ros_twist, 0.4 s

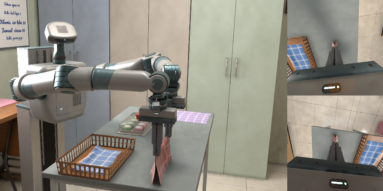R 799 -204 121, -1 2 -100, -94 -33 0, 2. L 731 -9 122, 0 -1 -100, 94 34 0, 2. Base. Camera 1389 -1148 569, -56 80 -21, 82 57 2

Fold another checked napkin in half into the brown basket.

right_twist: {linear: {x: -0.011, y: -0.004, z: 0.059}, angular: {x: 0.00, y: 0.00, z: 0.00}}
right_gripper: {position: 0.004}
left_twist: {linear: {x: -0.012, y: -0.003, z: 0.058}, angular: {x: 0.00, y: 0.00, z: 0.00}}
left_gripper: {position: 0.003}
cmd_vel: {linear: {x: 0.000, y: 0.000}, angular: {z: 0.000}}
